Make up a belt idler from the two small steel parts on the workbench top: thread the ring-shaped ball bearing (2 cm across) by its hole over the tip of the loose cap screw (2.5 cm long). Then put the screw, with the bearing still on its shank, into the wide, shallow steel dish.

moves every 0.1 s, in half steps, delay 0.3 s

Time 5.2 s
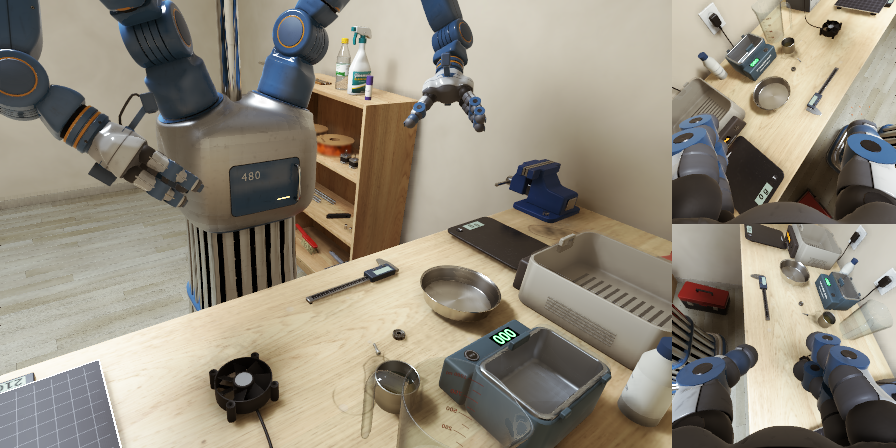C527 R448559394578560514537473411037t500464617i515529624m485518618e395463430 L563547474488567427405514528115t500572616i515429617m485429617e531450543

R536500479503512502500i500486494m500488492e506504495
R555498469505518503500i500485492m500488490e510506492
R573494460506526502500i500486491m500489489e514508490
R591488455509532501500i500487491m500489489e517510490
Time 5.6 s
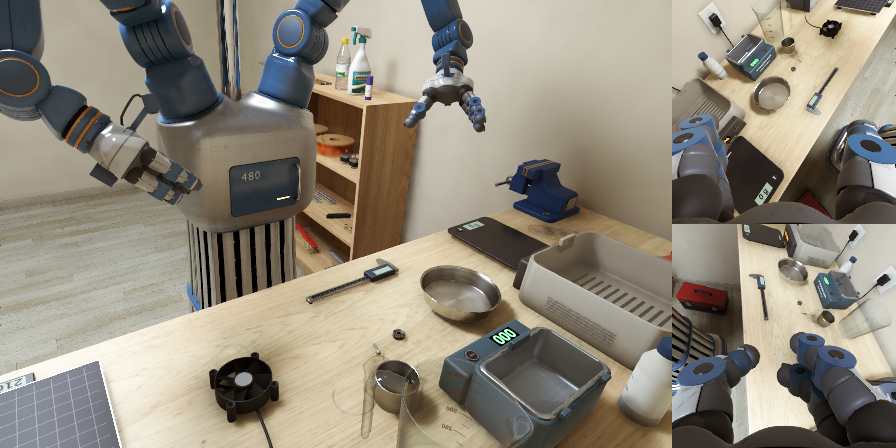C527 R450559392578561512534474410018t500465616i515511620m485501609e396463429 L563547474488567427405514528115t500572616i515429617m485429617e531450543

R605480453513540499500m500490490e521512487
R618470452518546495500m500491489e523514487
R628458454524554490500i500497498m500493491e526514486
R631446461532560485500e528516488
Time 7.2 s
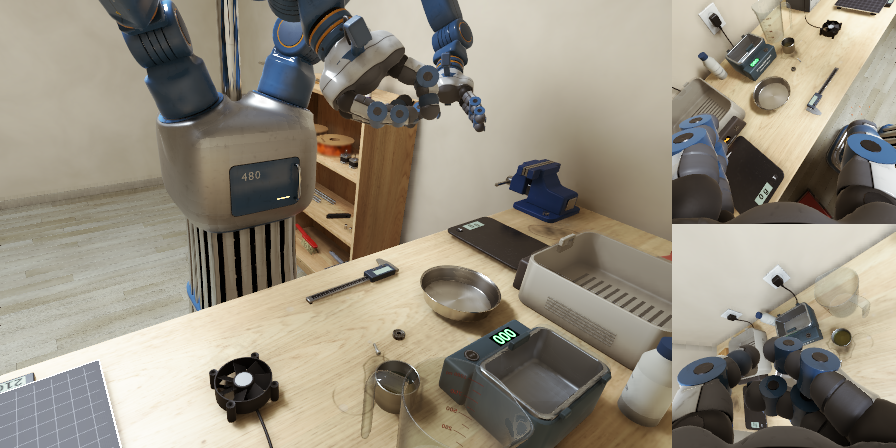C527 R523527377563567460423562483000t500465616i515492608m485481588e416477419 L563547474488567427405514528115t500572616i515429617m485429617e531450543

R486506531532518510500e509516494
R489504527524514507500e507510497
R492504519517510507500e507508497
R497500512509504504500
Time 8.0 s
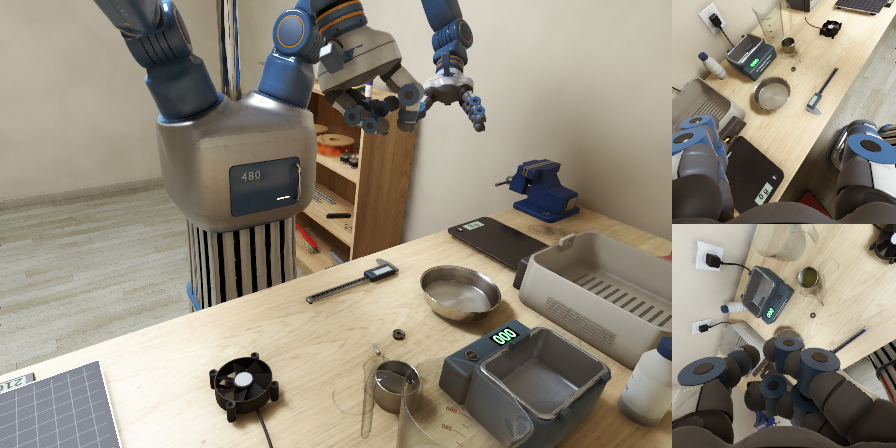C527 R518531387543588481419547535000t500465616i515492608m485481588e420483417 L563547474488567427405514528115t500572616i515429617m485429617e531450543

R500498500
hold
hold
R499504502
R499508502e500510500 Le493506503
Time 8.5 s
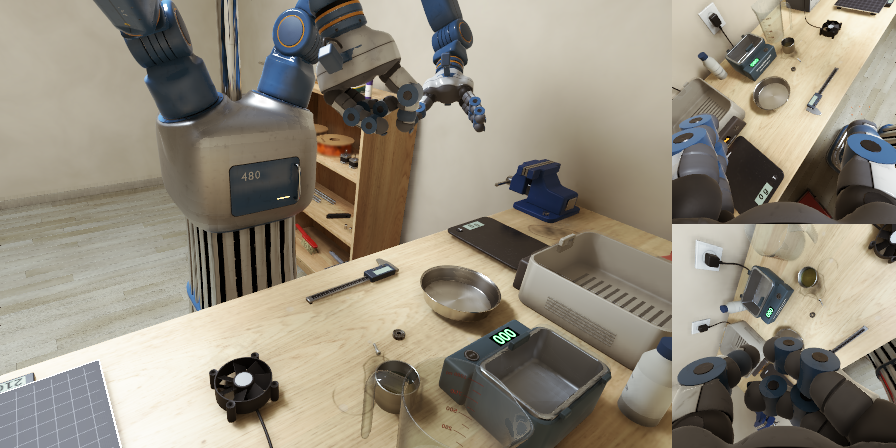C527 R518531387543588481419547535000t500465616i515492608m485481588e420483417 L563547474488567427405514528115t500572616i515429617m485429617e531450543

R500512500e500516500 L500498500e489508505
R500514500e502518501 Le487510505
R500516500e500518500 Le486510507
R499522502e500524500 L499498502e484514509
R499526502e500528500 Le482516509
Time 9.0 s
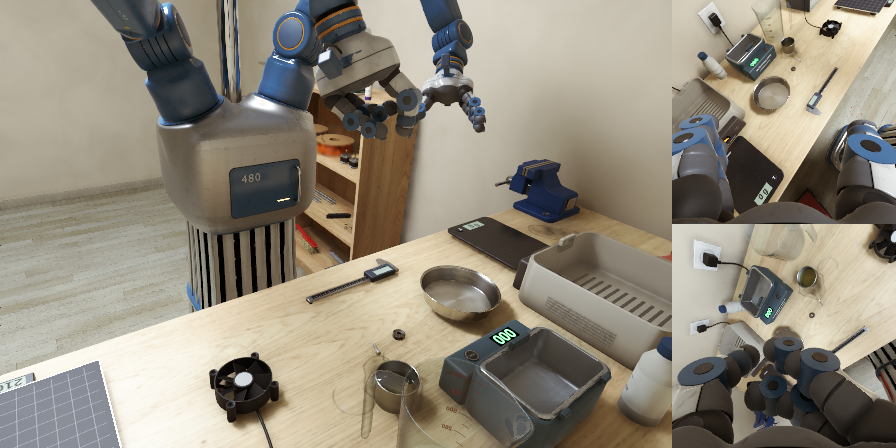C527 R518533387543588481419547535000t500465616i515492608m485481588e420485417 L563547474488567427405514528115t500572616i515429617m485429617e530451544

R499530502e500530500 Le482518509
R500532500e500532500 Le482520509
R500534500e500536500 Le480524511
R500538500e500540500 Le478528511
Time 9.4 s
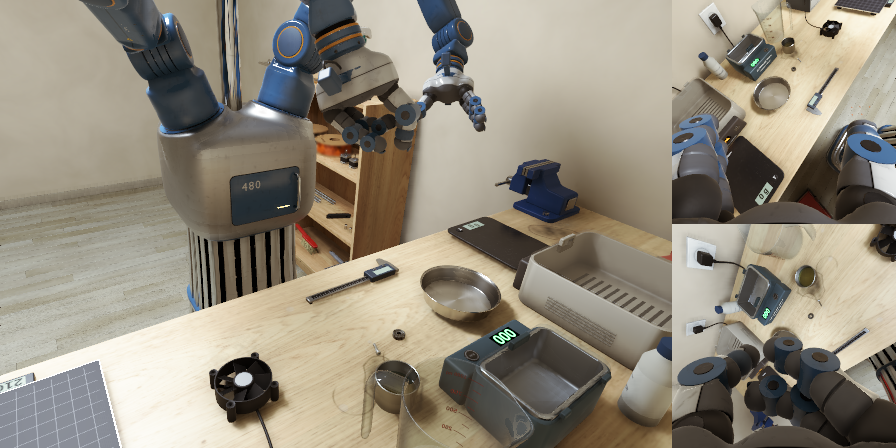C527 R518538387543588481419547535000t500465616i515492608m485481588e420490417 L563546474488567427405514528115t500572616i515429617m485429617e527454546

R499538502e500540500 Le477530513
R499540502e500540500 Le478530514
R499542502e500540500 Le479530513
R500544500e500542500 Le479532513
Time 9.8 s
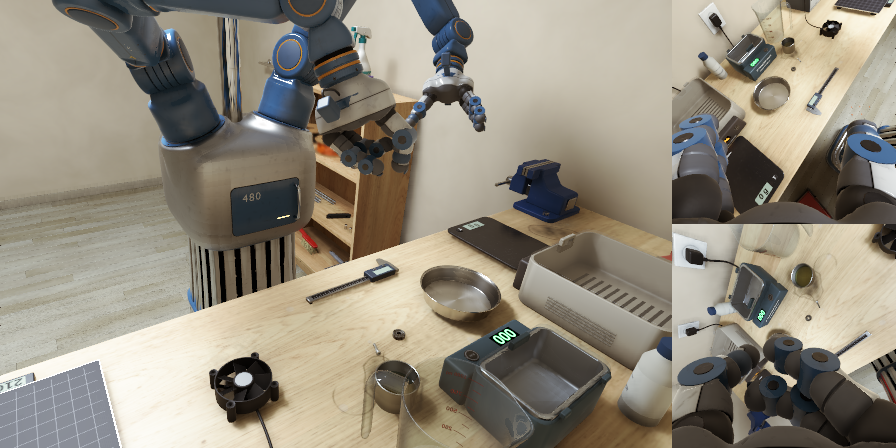C527 R518547387543588481419547535000t500465616i515492608m485481588e420500417 L563547474488567427405514528115t500572616i515429617m485429617e521460549

R500544500e500544500 Le480534511
R500544500e500544500 Le480534511
R499544502e500542500 Le482534512
R499544502e500542500 Le485536511
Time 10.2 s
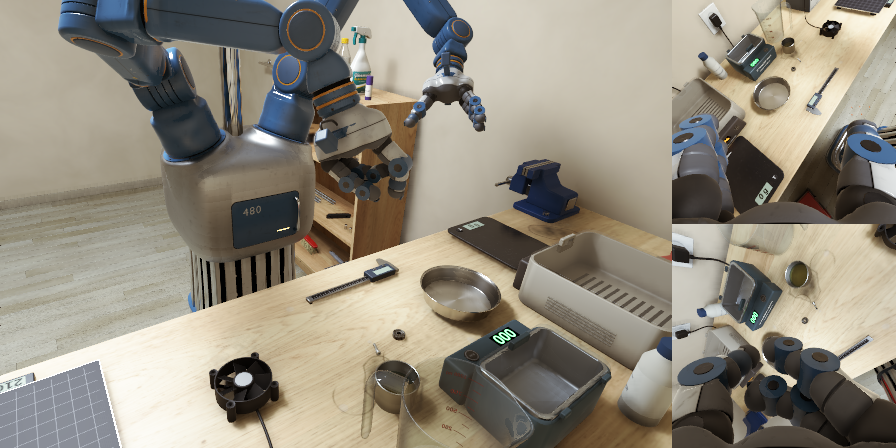C527 R518555387543588481419547535000t500465616i515492608m485481588e420507417 L563546474488567427405514528115t500572616i515429617m485429617e518466551

R500542500e500542500 Le485536511
R500542500e500542500 Le486536510
R500540500e500542500 Le487536508
R499538502e500540500 Le487536508
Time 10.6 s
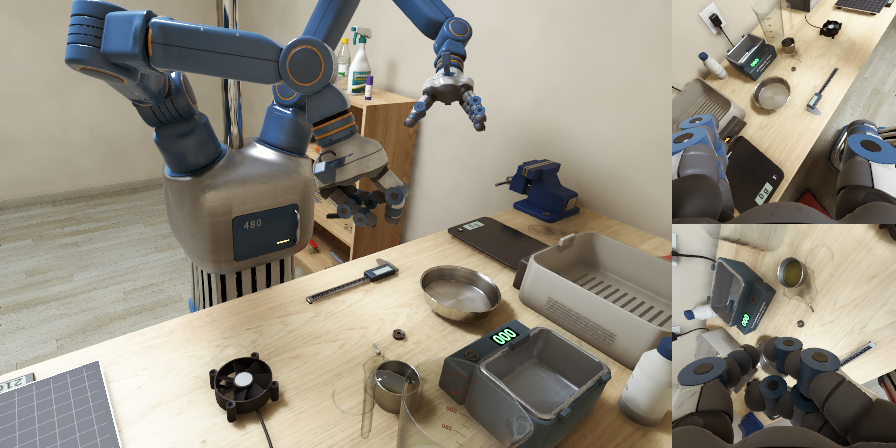C527 R518565387543588481419547535000t500465616i515492608m485481588e420516417 L563546474488567427405514528115t500572616i515429617m485429617e514473553

R499536502e500540500 Le487536508
R499532502e500538500 Le490538508
R500530500e501538503 Le490538508
R500528500e502532501 L500500500e492532504
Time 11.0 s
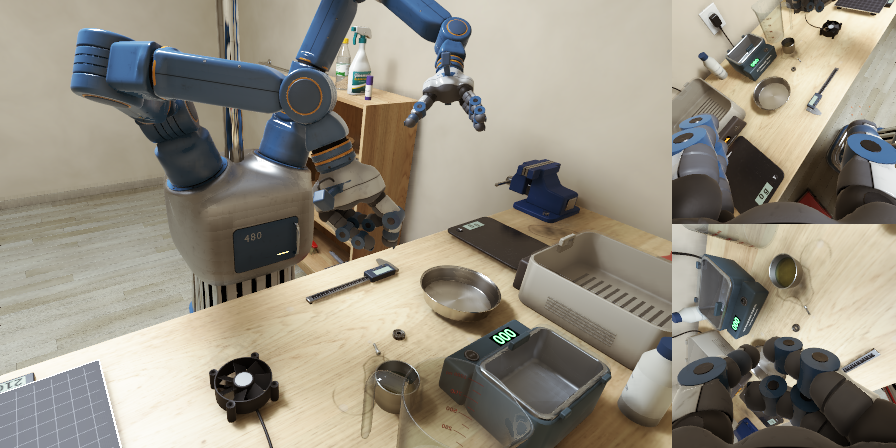C527 R518575387543588481419547535000t500465616i515492608m485481588e420527417 L563546474488567427405514528115t500572616i515429617m485429617e510483556

R500524500e500526500 Le493526503
R500520500e500520500 Le496520502
R499518502e500518500 Le498516503
R499512502e500514500
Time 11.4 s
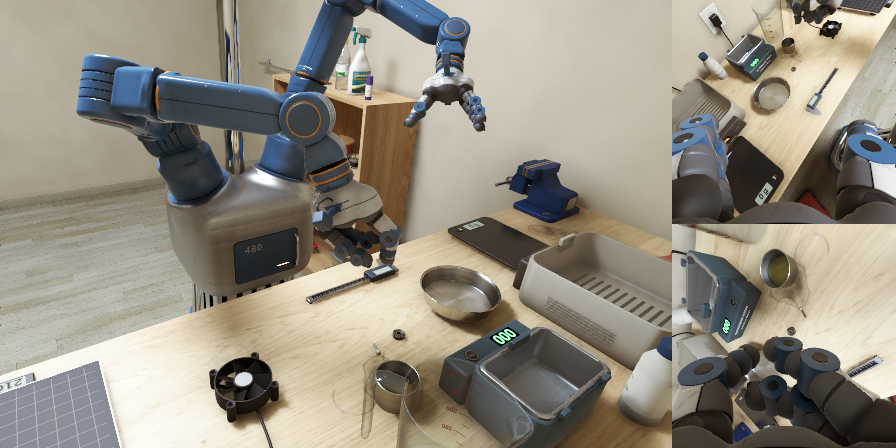C527 R518581387543588481419547535000t500465616i515492608m485481588e420533417 L563546474488567427405514528115t500572616i515429617m485429617e508489557

R498510499 L500502500
hold
R500502500
hold
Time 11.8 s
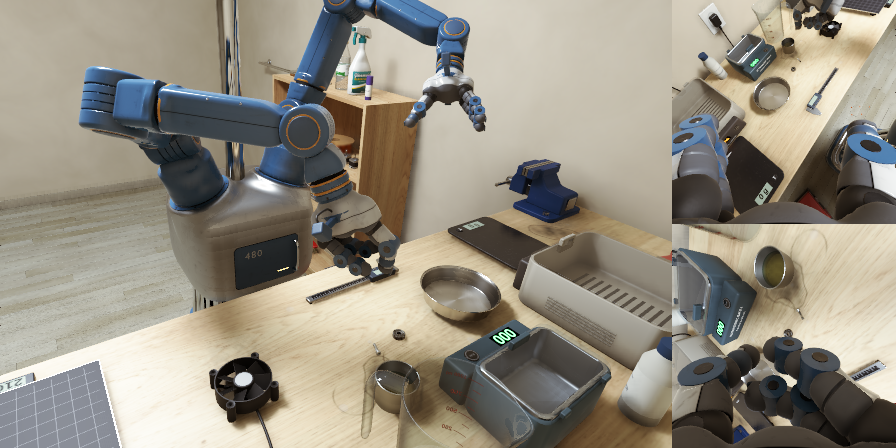C527 R518585387543588481419547535000t500465616i515492608m485481588e420537417 L563546474488567427405514528115t500572616i515429617m485429617e508493557

L499500502
hold
hold
hold
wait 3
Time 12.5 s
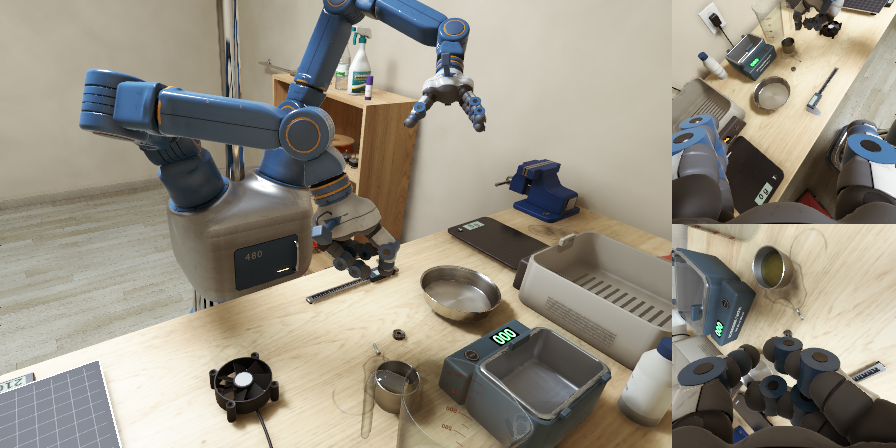C527 R518586387543588481419547535000t500465616i515492608m485481588e420537417 L563547474488567427405514528115t500572616i515429617m485429617e508493557

hold
R506528495
R512558489500498500500
R515576486
R515574486
R512560489500498500500
R508542491
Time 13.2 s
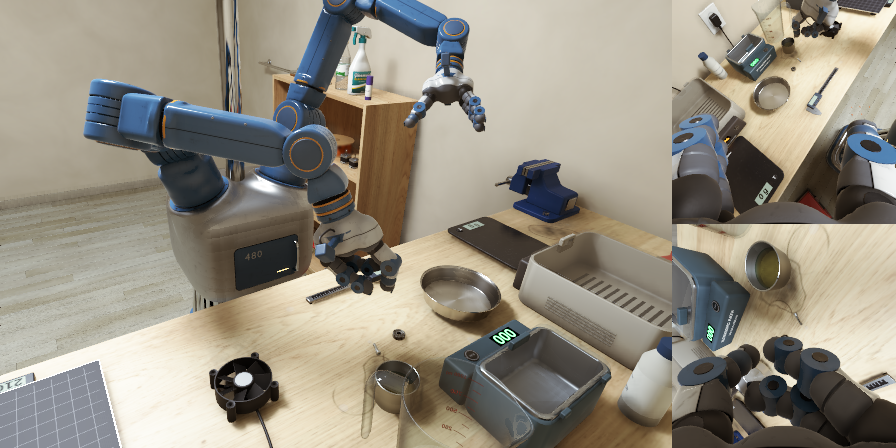C527 R520596385543588481419547534000t500465616i515492608m485481588e422543415 L563547474488567427405514528115t500572616i515429617m485429617e508493557

R503524495
hold
hold
R499498502
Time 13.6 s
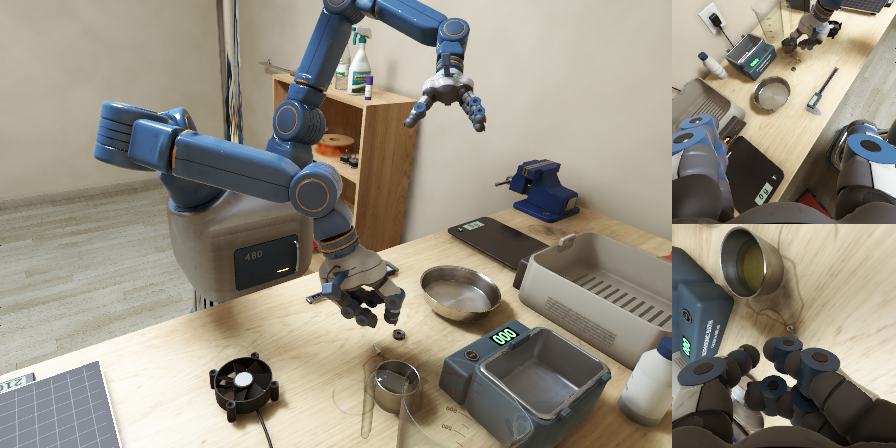C527 R522606383543588482418547534000t500465616i515492608m485481588e425548414 L563547474488567427405514528115t500572616i515429617m485429617e508493557

hold
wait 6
R500518500501496498500
R498536499501494498500
R497542498500494500500
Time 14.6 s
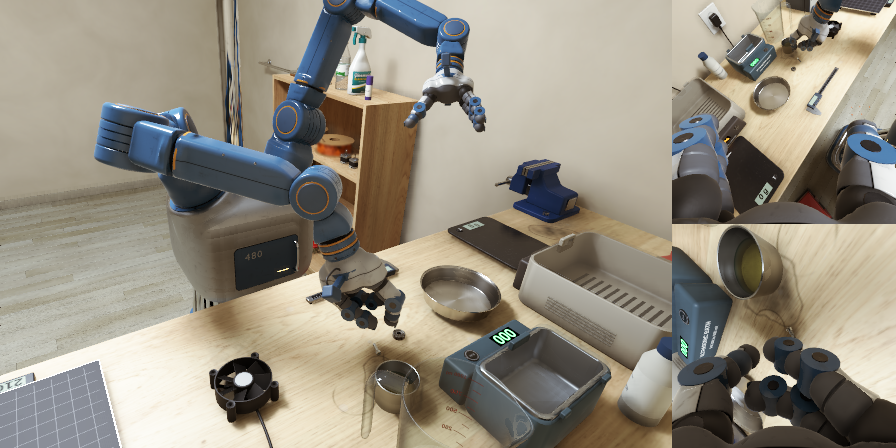C527 R522606383543588482418547534000t500465616i515492608m485481588e425549414 L563547474488567427405514528115t500572616i515429617m485429617e508493557

R499540502500494500500
R499538502
R499534502
R500524500
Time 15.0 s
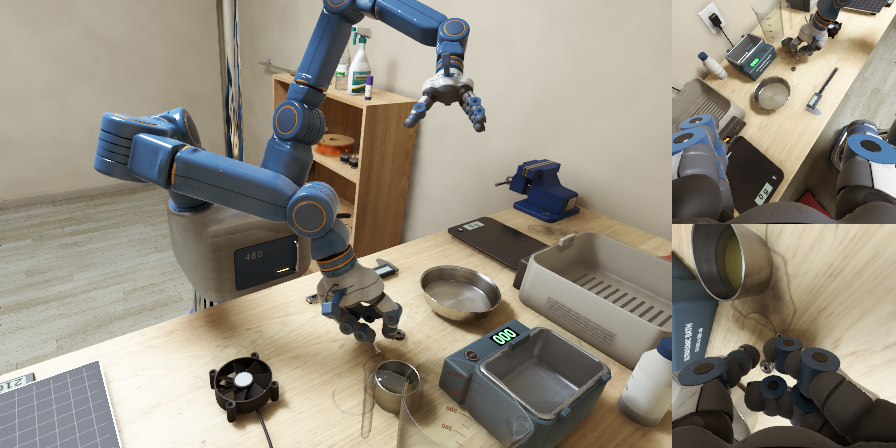C527 R522614383544588484417547531000t500465616i515492608m485481588e424552413 L563547474488567427405514528115t500572616i515429617m485429617e508493557

R500514500
R500506500
R499502502
Ri500499500
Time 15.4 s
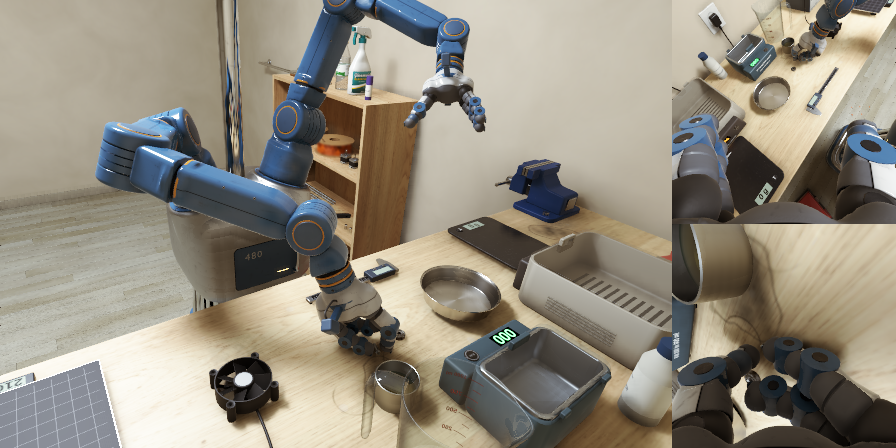C527 R522620383544588484417547530000t500465616i515492608m485481588e425556412 L563547474488567427405514528115t500572616i515429617m485429617e508493557

Ri500499500
Ri499499500
R504498501i499501501
R508498498
Ri500501501
R503498499
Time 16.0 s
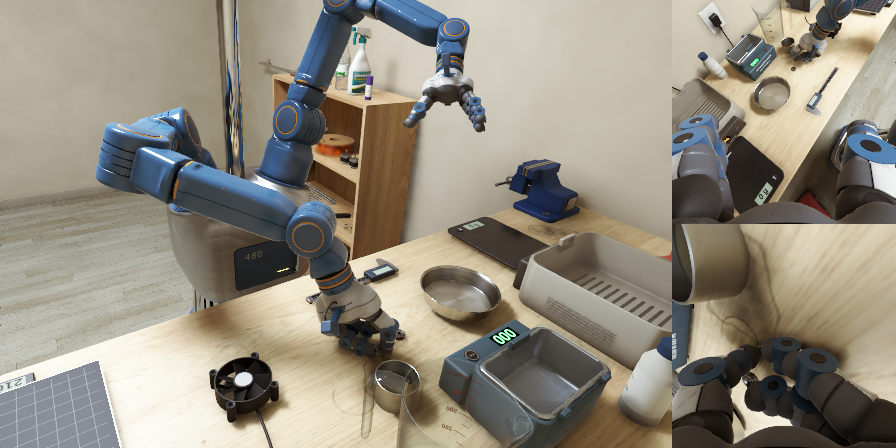C527 R522621383544588484417547530000t500465616i515491608m485481588e425556412 L563547474488567427405514528115t500572616i515429617m485429617e508493557

Ri501502501
Ri501502501
Ri501501501
R500500500i500501500
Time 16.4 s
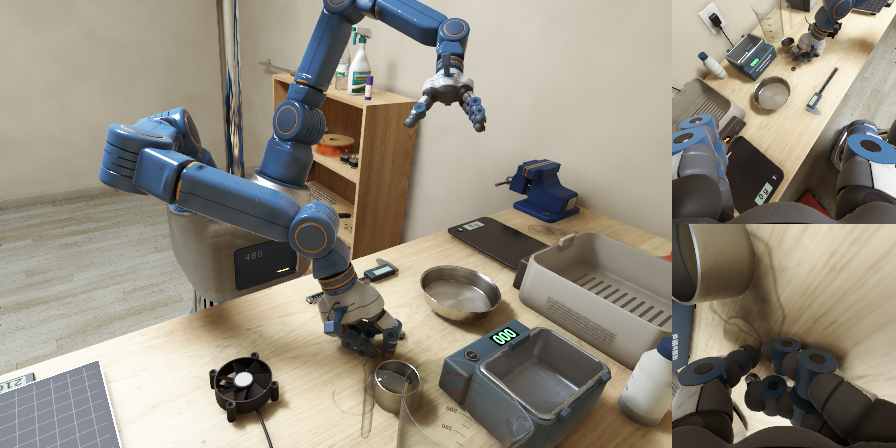C527 R523620383544588484417547530000t500465616i515491609m485481588e426557412 L563547474488567427405514528115t500572616i515429617m485429617e508493557

Rt500502501
hold
Rt500502501
Rt500502501i500499500
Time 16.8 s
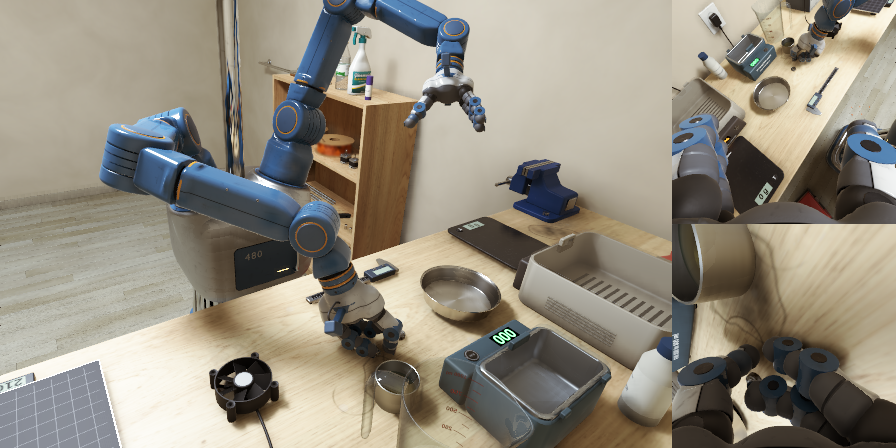C527 R523620383544588484417547530000t500465616i515492609m485481588e426557412 L563547474488567427405514528115t500572616i515429617m485429617e508493557

Rt500503500i500498499
Rt500503500
Rt500504500i499500500
Rt500504500i500501501
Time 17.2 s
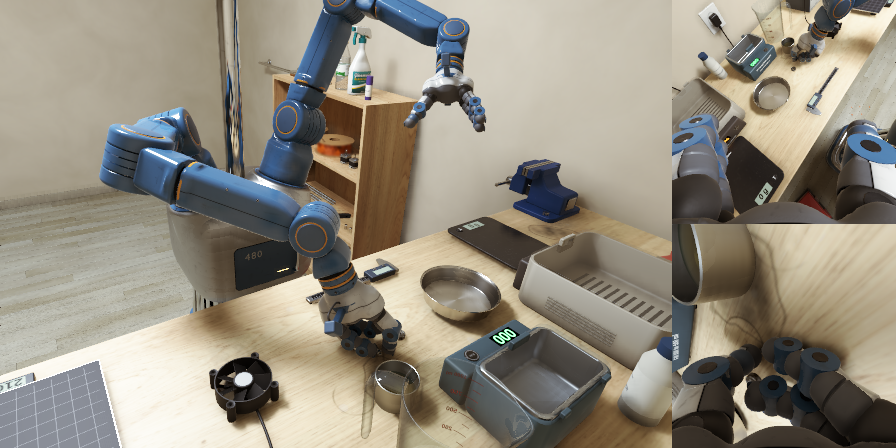C527 R523620383544588484417547530000t500467617i515492608m485481588e426557412 L563547474488567427405514528115t500572616i515429617m485429617e508493557

Ri500502502
Rt500504499
Rt500505499i500501501
Rt500505498
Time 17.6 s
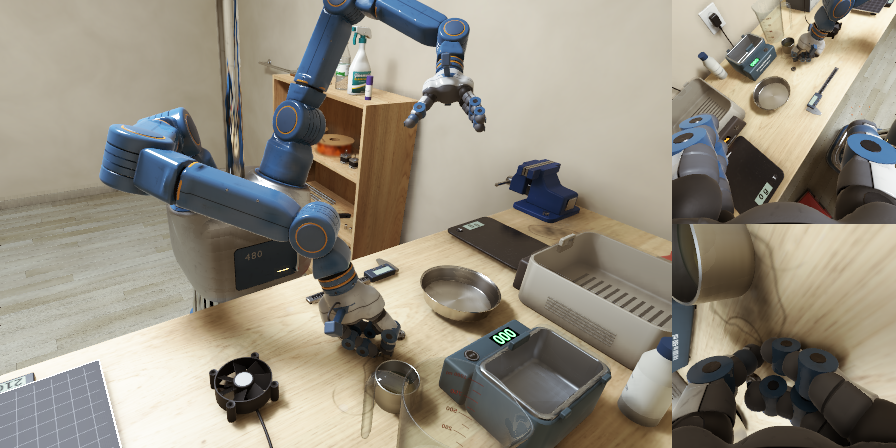C527 R523620383544588484417547530000t500470618i515491608m485481588e426557412 L563547474488567427405514528115t500572616i515429617m485429617e508493557

Rt500505498
Rt500506498i500501501
Ri500502501
Rt500504499
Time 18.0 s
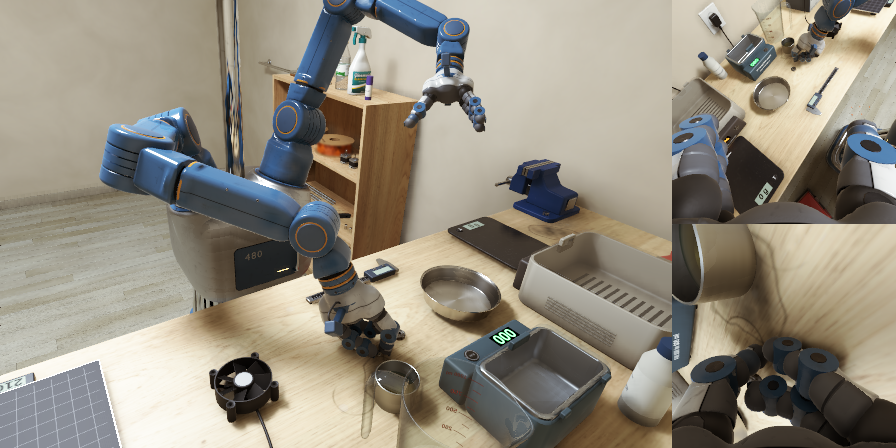C527 R523620383545588484417547530000t500473617i515492609m485481588e426557412 L563547474488567427405514528115t500572616i515429617m485429617e508493557

Rt500504499
Ri499500500
R500500500t500503500i498499499
R499498502i498498499
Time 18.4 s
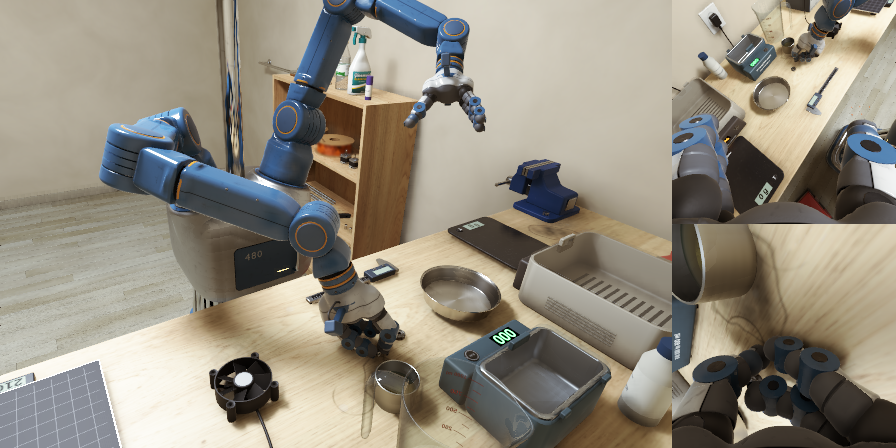C527 R523620383545588484417547530000t500476616i516493609m485481588e426557412 L563547474488567427405514528115t500572616i515429617m485429617e508493557

R499494502
R500490500
R500486500t500505498i500498498
R500484500t500506498
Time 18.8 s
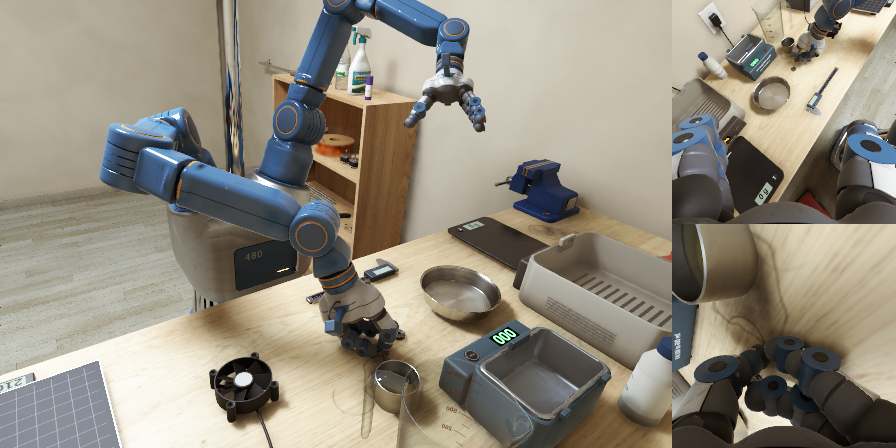C527 R523620383545588484417547530000t500476617i515493610m485481589e426556412 L563547474488567427405514528115t500572616i515429617m485429617e508493557

R500482500i501498498
R500478500t500506497i500497497
R500480500
R500484500i498496497
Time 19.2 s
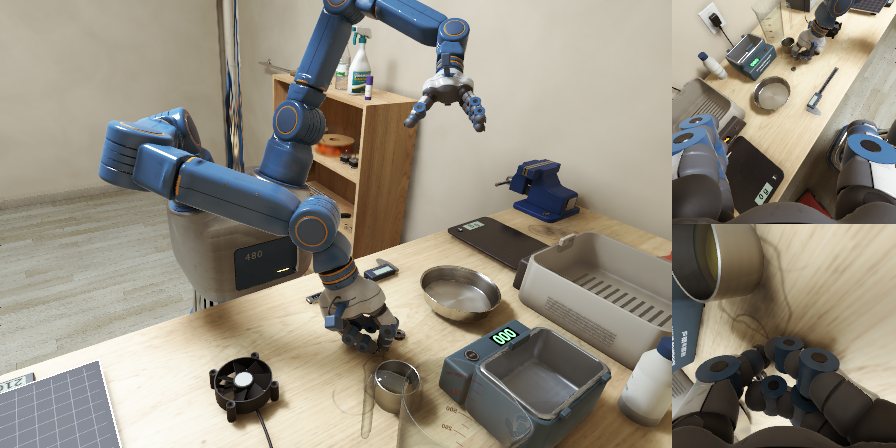C527 R523617383545588485417547530000t500477617i515493610m484481589e426555412 L563547474488567427405514528115t500572616i515429617m485429617e508493557

R499490502
hold
R498498499
hold
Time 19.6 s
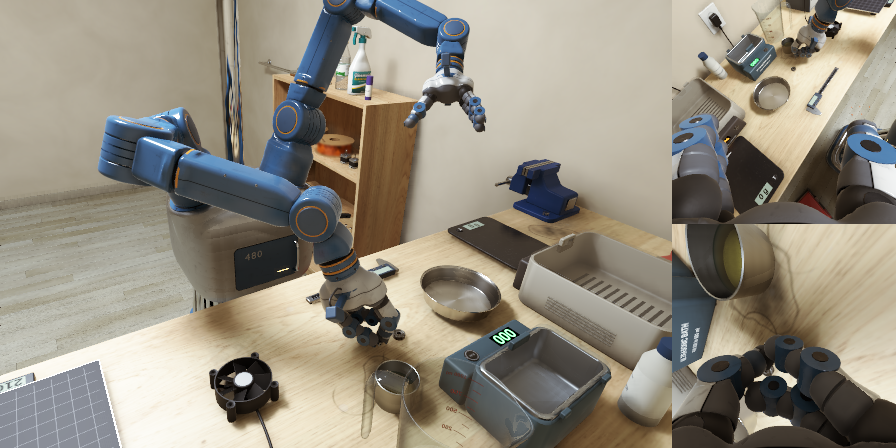C527 R523614383544588484417547530000t500480616i516493610m484481589e426553413 L563547474488567427405514528115t500572616i515429617m485429617e508493557

hold
R494498498499484502500
R488498497496470502500
R486498495496466502500
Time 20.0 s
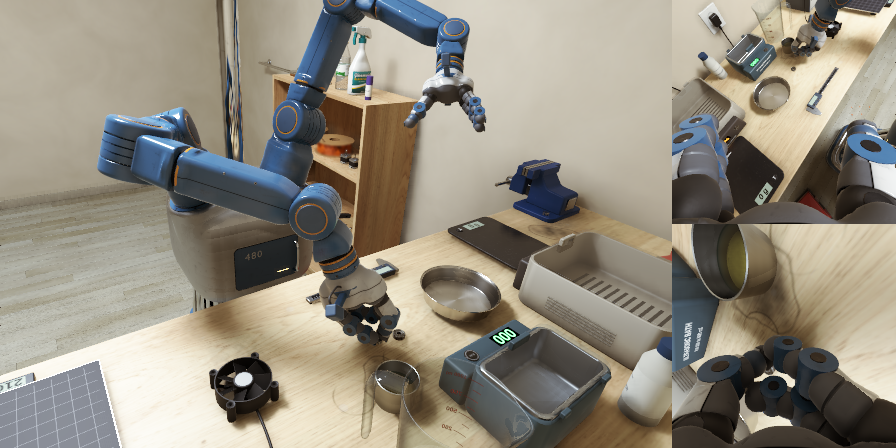C527 R523613383544588484417547530000t500480615i516493610m484481589e426553413 L563547474488567427405514528115t500572616i515429617m485429617e508493557

R486498495496464502500
R486498495496464502500
R487498494494464501500
R487498494493464503500
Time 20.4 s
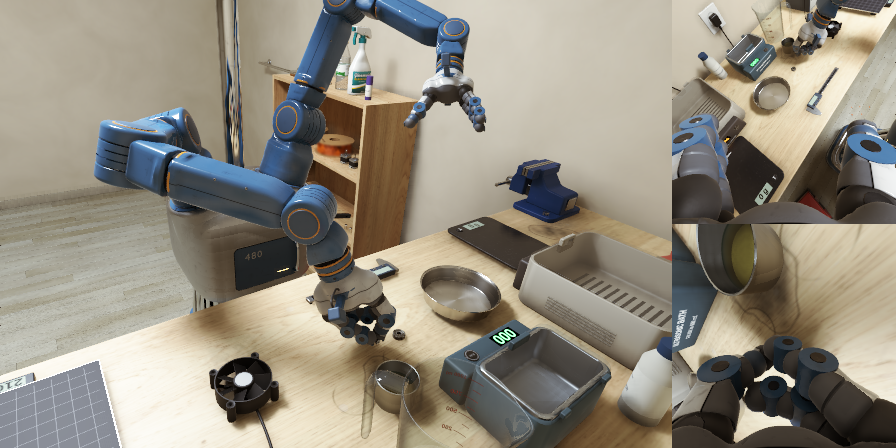C527 R521613382545589491413546514000t500480615i516492610m484481589e424555412 L563547474488567427405514528115t500572616i515429617m485429617e508493557

R487498494495466504500
R489498495496466502500
R489498495496464502500
R487498494495464504500
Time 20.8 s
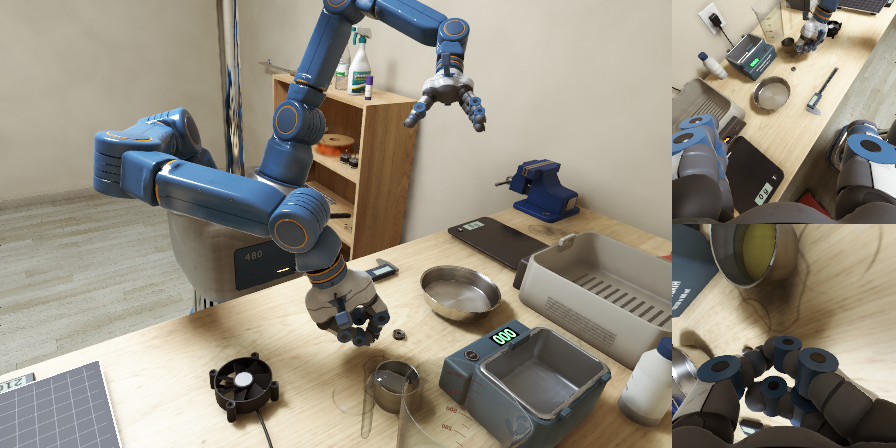C527 R518612381545589500411545488000t500480615i516492610m484481589e423559411 L563547474488567427405514528115t500572616i515429617m485429617e508493557

R489498495495464504500
R489498495496464502500
R490498493494464501500
R490500493493466503500
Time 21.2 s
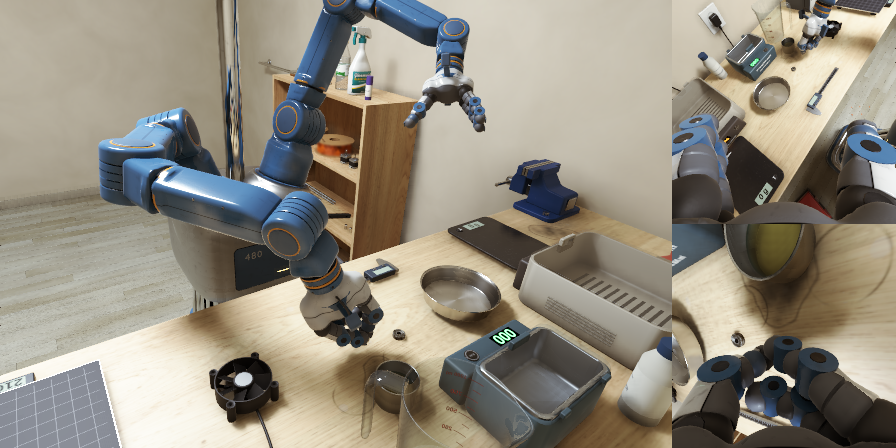C527 R516612379542590508417542464000t500480615i516492610m484481589e425562411 L563547474488567427405514528115t500572616i515429617m485429617e508493557

R492502494495466504500
R493506495495464504500
R495510497496466502500
R497522498497480501500
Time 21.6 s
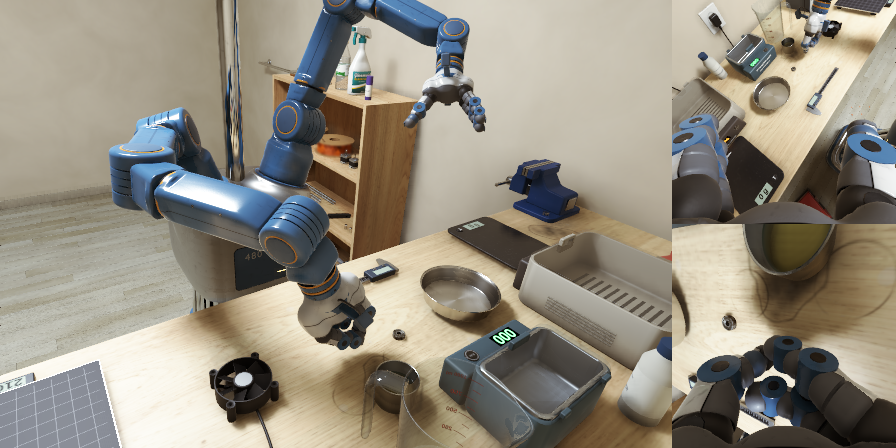C527 R514612378537591516429539441000t500480615i516492610m484481589e429563412 L563547474488567427405514528115t500572616i515429617m485429617e508493557

R498532499497492501500
R498528499
R498514499
hold
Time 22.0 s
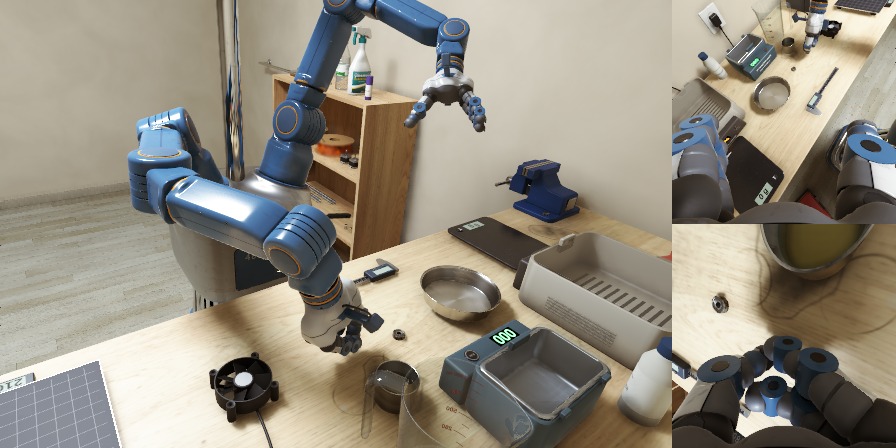C527 R513615377532592521444536426000t500480615i516492610m484481589e434566413 L563547474488567427405514528115t500572616i515429617m485429617e508493557

R499502502
Rt500499501i498501501
Rt500498501i498502501
Ri497502501
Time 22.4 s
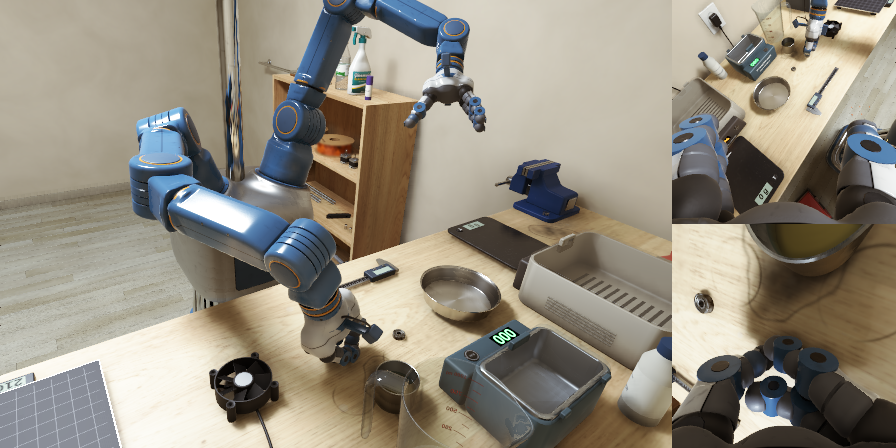C527 R512619377531593520444535425000t500480615i516492610m484481589e434568413 L563547474488567427405514528115t500572616i515429617m485429617e508493557

Rt500498501
Rt500497501
Rt500498500i500499499
Rt500498500i501498498
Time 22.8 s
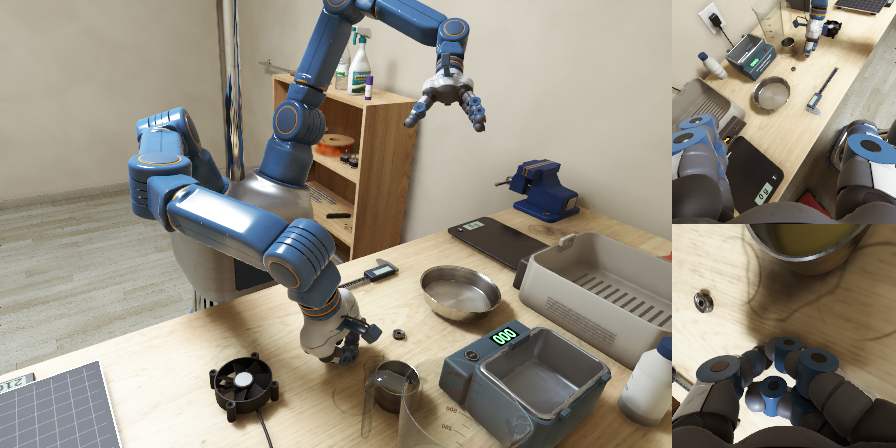C527 R512619377531593520444536425000t500478616i515494610m484481589e434568413 L563547474488567427405514528115t500572616i515429617m485429617e508493557

Rt500498500i502498498
Rt500498499
Rt500498499i501499499
Rt500498499
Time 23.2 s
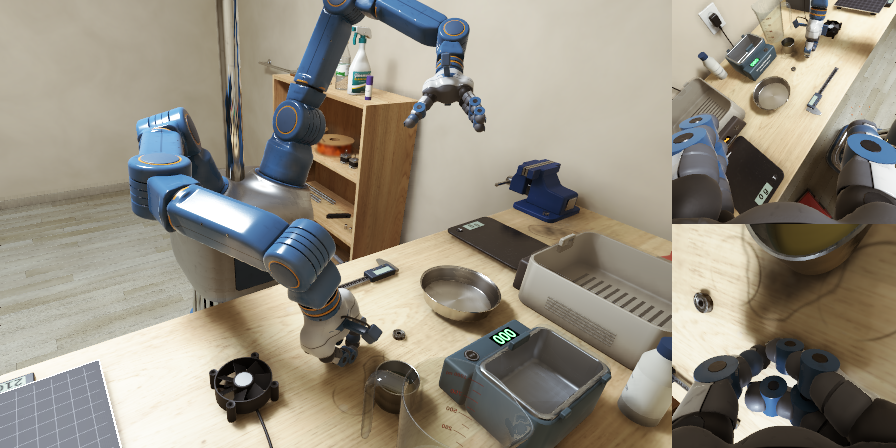C527 R512619377531593521444536425000t500476616i514494610m484481588e434568413 L563547474488567427405514528115t500572616i515429617m485429617e508493557

Rt500498499
Rt500497500
Rt500497500
Rt500496500
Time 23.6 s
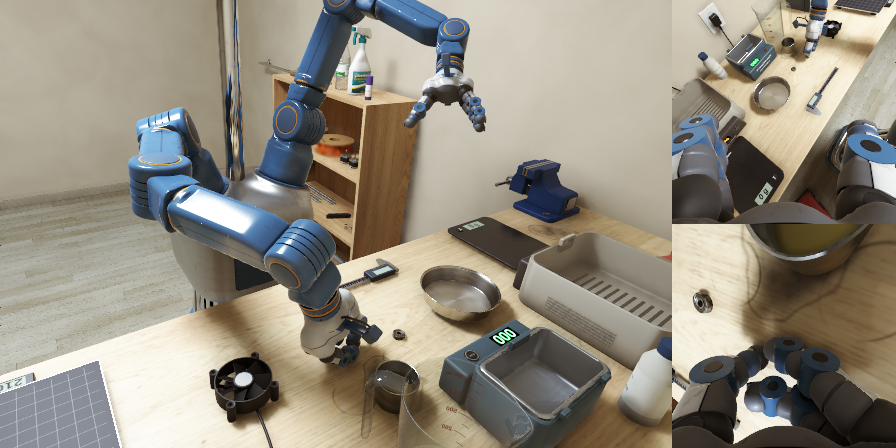C527 R512619377531593520444535425000t500473615i515493609m485481588e434568413 L563547474488567427405514528115t500572616i515429617m485429617e508493557

Rt500496500
Rt500496500
Rt500496501
hold
Rt500498500
hold
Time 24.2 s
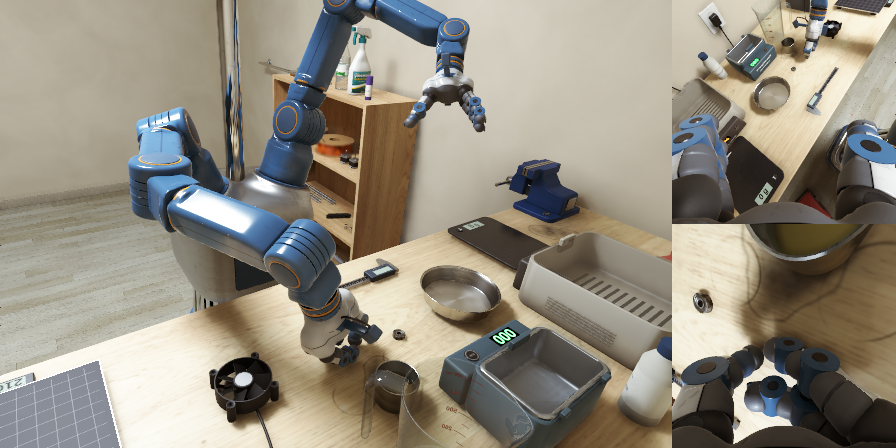C527 R512619377531593520444535425000t500468615i515492609m485481588e434568413 L563547474488567427405514528115t500572616i515429617m485429617e508493557

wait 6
R498498499
R496494495
R496482495
R497470498
R497466498
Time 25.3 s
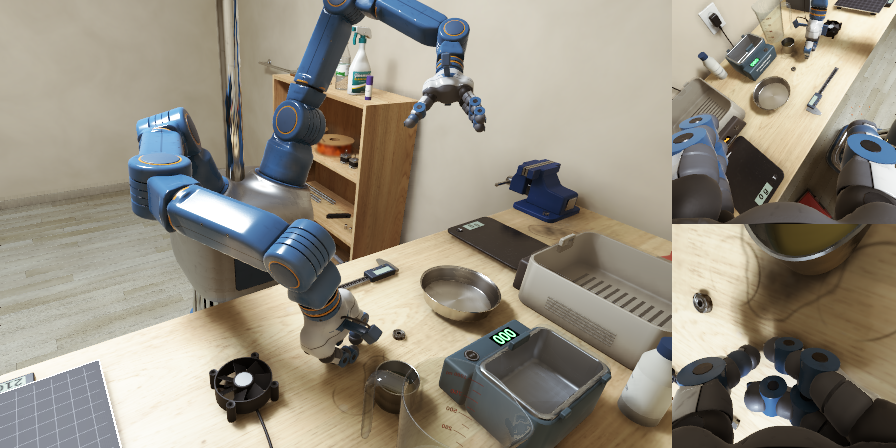C527 R512619376531593520444535425000t500466616i515492609m485481588e434568413 L563547474488567427405514528115t500572616i515429617m485429617e508493557

R498470499500502500500
R502480501501514498500
R502490504502528497500
R501496503502536497500
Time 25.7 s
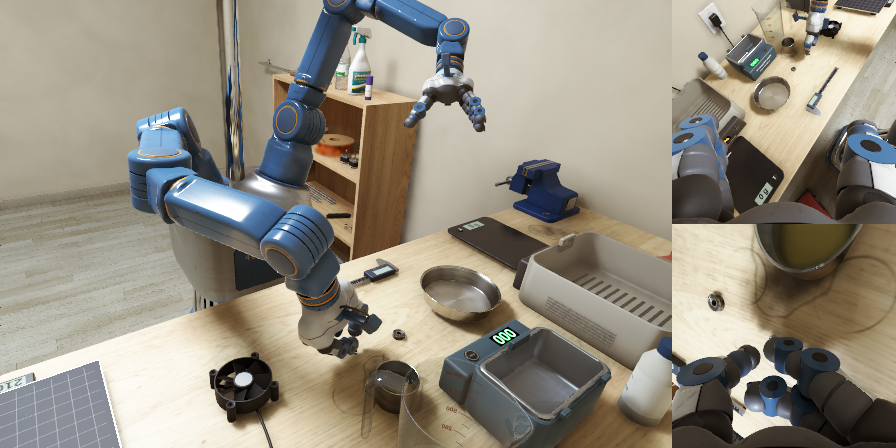C527 R512612375532593520444535425000t500466616i515492609m485481588e434564413 L563547474488567427405514528115t500572616i515429617m485429617e508493557

R502498504499536497500
R502498504499536497500
R502498504501536496500
R503496502501536496500e476492496
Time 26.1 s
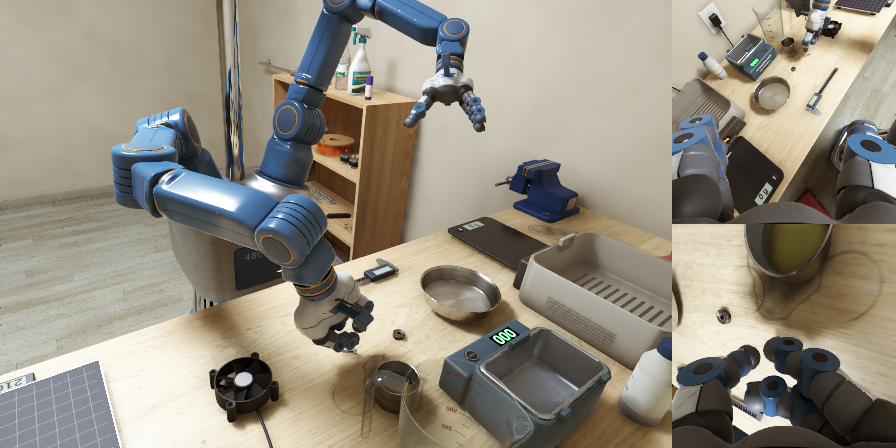C527 R512611376537592513428537441000t500466616i515492609m485481588e427562411 L563547474488567427405514528115t500572616i515429617m485429617e508493557

R503496502501536498500
R504496505501536498500
R502496504499536497500
R502496504501536496500
